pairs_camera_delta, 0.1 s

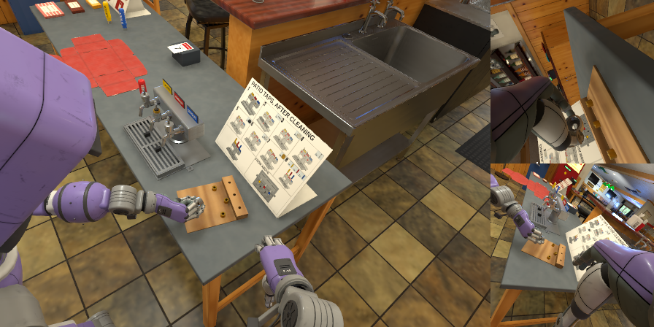R 42 239 637, -13 51 85, -12 -86 50, 96, tips 15 -12 123, 21 106 124, 4 106 125, -12 107 122. L -154 125 933, 61 -25 75, -72 -56 40, 14, tips 16 -29 124, 16 -69 125, 6 -45 63, -10 -43 55. Base. Camera 857, 10 -66 -75

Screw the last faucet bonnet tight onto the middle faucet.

L: position x=+0 y=+12 z=+12 rotation rx=+0.3 ry=+0.3 rz=-0.2 grip=-14 thumb thumb_x=+0 thumb_y=-7 thumb_z=-1 index index_x=+0 index_y=+6 index_z=-2
